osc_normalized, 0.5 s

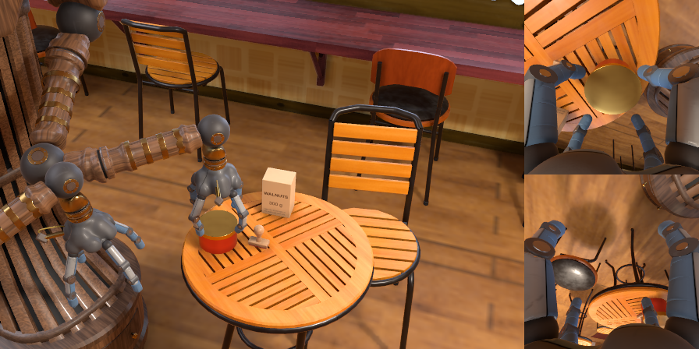R 496 -103 738, 18 10 -98, -1 99 10, 195, tips 0 -110 179, 109 0 179, 0 109 179, -109 0 179. L 570 228 733, 0 1 -100, 0 -100 -1, 124, tips 0 72 178, 72 0 178, 0 -72 178, -72 0 178. Camera 1440 -724 1841, -48 64 -60, 79 61 1

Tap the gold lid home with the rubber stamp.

[0.000, 0.000, 0.000, 0.000, 0.000, 0.000, -1.00, 0.000, 0.000, 0.000, 0.000, 0.000, 0.000, 0.000, 0.000, 0.000, 0.000, 0.000, 0.000, 0.445, 0.252, 0.109, -0.008, 0.001, -0.270, 0.15, 0.000, -0.120, 0.001, -0.118, 0.000, 0.000, 0.000, 0.110, 0.001, 0.112, 0.000, 0.000]
